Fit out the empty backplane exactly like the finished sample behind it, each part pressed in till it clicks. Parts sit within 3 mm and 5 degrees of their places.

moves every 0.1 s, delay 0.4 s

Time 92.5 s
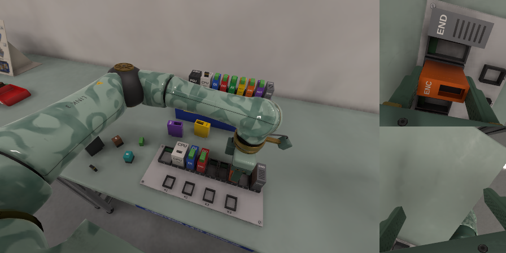C547 R644561273500600500539500408110e633527206 L535608309501600500469500405056e465547328 E522547

hold
hold
L499497499
L499491499
L500480500
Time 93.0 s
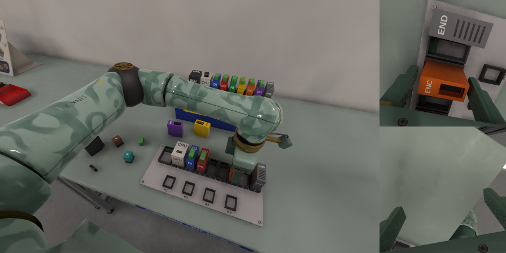C547 R644561273500600500539500408110e633527206 L535607309501600500469500405068e465546328 E522547

L500468500
L491466508500492500500
L477474521500477500500
L465485532500466501507
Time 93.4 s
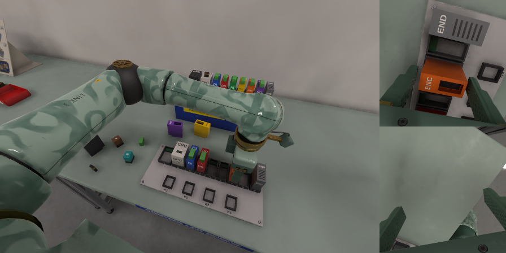C547 R644561273500600500539500408110e633527206 L535605309501600500469500405068e465545328 E522547

L461493535500462501500
L461497536500461501503
L461499536500460500500e459495501
L461500536500460500500
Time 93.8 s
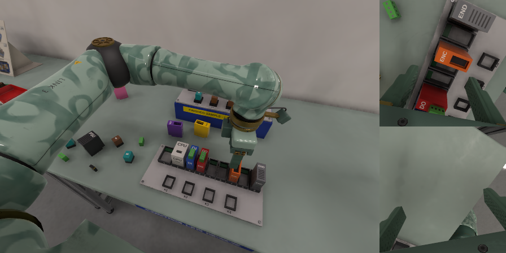C546 R644561273500600500539500408110e633527206 L529593315501600500490500401068e460535329 E522547

L460501536500461501500
L460501536500461501500
L461502535500461500500
L462506534500462500500
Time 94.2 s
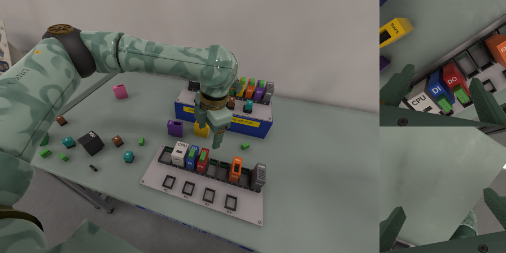C547 R644560273500600500539500408110e633527206 L513591330501600501546500411078e442530331 E522547

L464511533500464501500
L472514525500473501500
L485514513500486500500
L495511504
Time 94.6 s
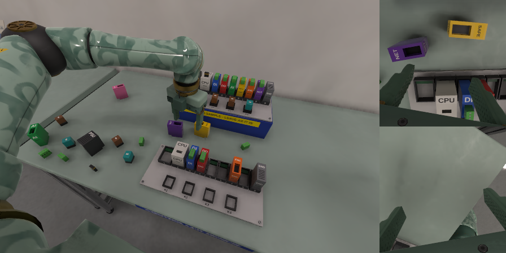C547 R644560273500600500539500408110e633527206 L496592345501600500587499451078e427528329 E522547

L500505500501499500500
L500501499
hold
hold
